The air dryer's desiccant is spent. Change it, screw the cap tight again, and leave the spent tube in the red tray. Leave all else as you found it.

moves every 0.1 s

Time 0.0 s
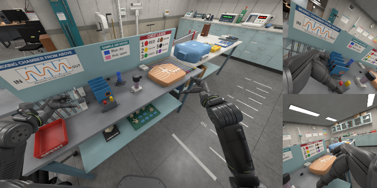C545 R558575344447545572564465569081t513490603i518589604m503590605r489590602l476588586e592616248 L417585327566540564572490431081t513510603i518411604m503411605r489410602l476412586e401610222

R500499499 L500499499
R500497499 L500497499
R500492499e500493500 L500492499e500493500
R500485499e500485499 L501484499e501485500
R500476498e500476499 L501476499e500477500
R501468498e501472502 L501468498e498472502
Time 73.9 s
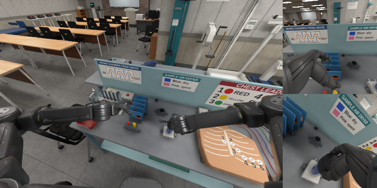C545 R547637324498600499542502591048t510510604i517570605m503571605r489565603l477565592e603557289 L486612335560580506509500400064t512499605i520422606m505422605r491466555l482468550e389569288

R503500500501569497500t504524496m501490499r500496499e412442553
R503500500500574497500e421461537
R502500499500576498500e435473524
R502500499500577499500e447483516
R501500498500577500500e460494511
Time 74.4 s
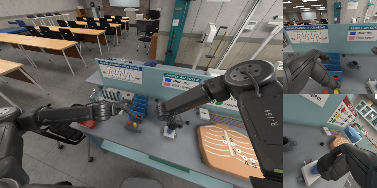C545 R550637324500600500600500508048t512509604i518570605m503570605r489564602l477565592e576540304 L487613335560579506509500400064t512499605i520422606m505422605r491466555l482468550e391569288

R500500498500577500500e475501507
R500500498500577500500t500525495i500486499m500492499r501498500
R500500498500577500500e504515501
R500500498500577501500
R500500498500577501500
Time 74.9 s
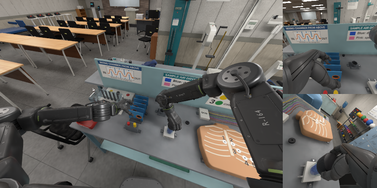C545 R550637324500600501559501419048t512510604i519570605m503571605r489564602l477565592e572542305 L487612335560579506509500400064t512499605i520422606m505422605r491466555l482468550e390569288

R500500498500576501500
R499500498500576501500
R499500498500577501500
R499500498500577501500t499525495e552514476
R499500498499577501500e561521467
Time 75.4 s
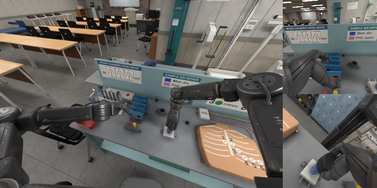C545 R549637324501600501472501404048t512509604i519570605m503571605r490564602l477565592e587547300 L487612335560580506509500400064t512499605i520422606m505422605r491466555l482468550e390569288

R499500498500577502500t498524495e562520461
R499500499500577502500e558514457
R499499499500572501500e548507458
R498499500500562501500e538506462
R498499500500546502500
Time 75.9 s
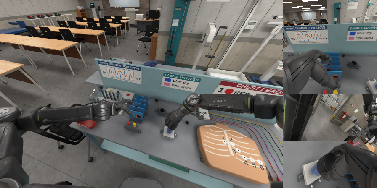C545 R549637323501600500403501476048t510509604i519569606m503570605r489564602l477565592e608552285 L487612335560580506509500400064t512499605i520422606m505422605r491466555l482468550e390569288

hold
hold
hold
R499499501501502500500
hold
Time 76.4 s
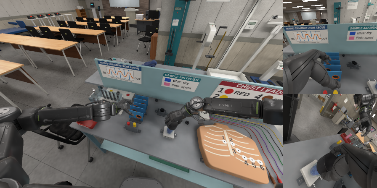C545 R549637323500600500400500492048t510509604i519569606m503570605r490564602l477565592e612552281 L487612335560580506509500400064t512499605i520422606m505422605r491466555l482468550e390569288

hold
hold
Rt500513499i499493500m500496500r500499500
Rt500499500i500499500m500499500r500499500
Ri500501500m500501500r500501500l500501500
Rt499499500i500501500m500502500r500502500l500502500
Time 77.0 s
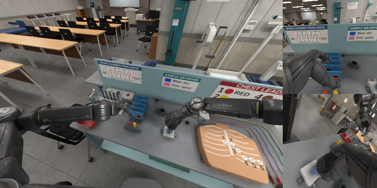C545 R549637323500600501400500493052t511507604i519571606m503571606r489565602l477566592e612552281 L487612335560580506509500400064t512499605i520422606m505422605r491466555l482468550e390569288

Rt499499500i500502500m500503500r500503500l500503500
Rt499498500i500503500m500503500r500504500l500504500
Rt500492500i499509500m500508500r500513500l500511499
Rt501492500m500506500r500512500l500510499
Rt502495500i499504500
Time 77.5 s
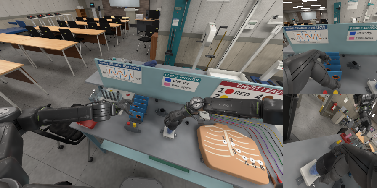C545 R549637324500600501400500493068t511499604i519580606m503579606r489578603l477578591e612552281 L487612335560580506509500400064t512499605i520422606m505422605r491466555l482468550e390569288

Rt502499500l500503499
R500499499500496500500l500502499
R500500499500489500500
R500500499500474499500
R500500499500455499500t500501500
